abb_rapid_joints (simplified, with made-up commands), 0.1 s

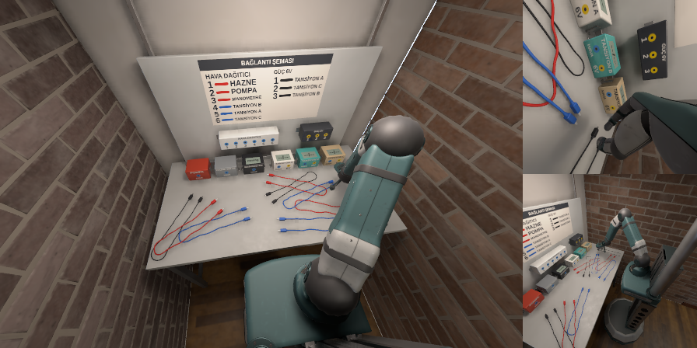R joints 34 41 115 -25 -48, 542 -337 97, 5 -56 -82, 100 5 2, 7, tips 15 30 123, 16 60 124, 6 44 73. Torso joints 724. Base. Head -7 50. Camera 17 164 811, 64 -8 -77, -12 -99 0
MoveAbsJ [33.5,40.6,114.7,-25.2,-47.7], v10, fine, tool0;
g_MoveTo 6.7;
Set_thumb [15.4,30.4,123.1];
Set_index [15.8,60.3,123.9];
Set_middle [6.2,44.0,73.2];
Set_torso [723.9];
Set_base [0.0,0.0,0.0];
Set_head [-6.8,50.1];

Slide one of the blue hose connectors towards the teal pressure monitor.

MoveAbsJ [30.4,44.7,112.0,-29.0,-53.9], v300, fine, tool0;
g_MoveTo 5.0;
Set_thumb [15.4,32.4,123.1];
Set_index [15.8,57.3,123.9];
Set_middle [6.2,43.7,74.0];
